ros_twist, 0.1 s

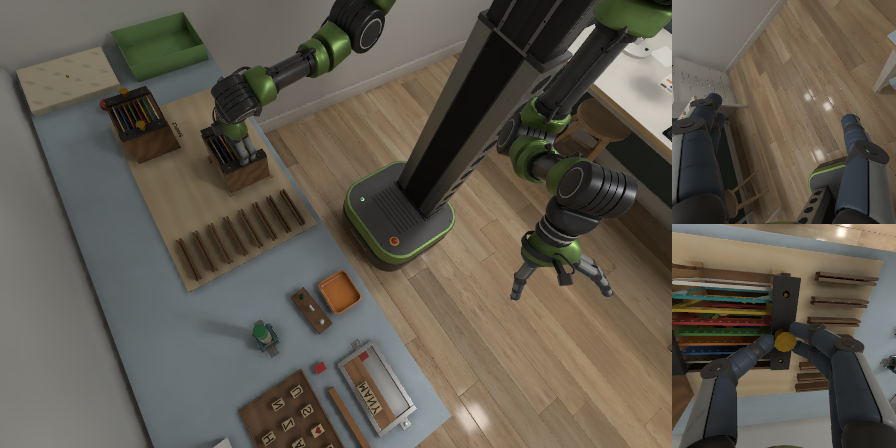R 679 -165 155, -2 14 -99, -15 98 15, 16, tips 0 -18 145, 12 15 146, -12 15 147. L 336 535 319, -18 68 -71, 67 -45 -59, 126, tips 0 75 145, 12 -74 147, -12 -74 147. Base. Camera 828 388 917, -30 -30 -91, -83 55 9

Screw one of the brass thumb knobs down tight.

right_twist: {linear: {x: -0.005, y: 0.002, z: -0.001}, angular: {x: 0.02, y: -0.04, z: -2.22}}
right_gripper: {position: 0.001}
right_thumb: {thumb_x: 0.000, thumb_y: 0.000, thumb_z: 0.000}
right_index: {index_x: 0.000, index_y: 0.000, index_z: 0.000}
right_middle: {middle_x: 0.000, middle_y: 0.000, middle_z: 0.000}
left_twist: {linear: {x: 0.000, y: 0.000, z: 0.000}, angular: {x: 0.00, y: 0.00, z: 0.00}}
left_gripper: {position: 0.126}
left_thumb: {thumb_x: 0.000, thumb_y: 0.000, thumb_z: 0.000}
left_index: {index_x: 0.000, index_y: 0.000, index_z: 0.000}
left_middle: {middle_x: 0.000, middle_y: 0.000, middle_z: 0.000}
cmd_vel: {linear: {x: 0.000, y: 0.000}, angular: {z: 0.00}}
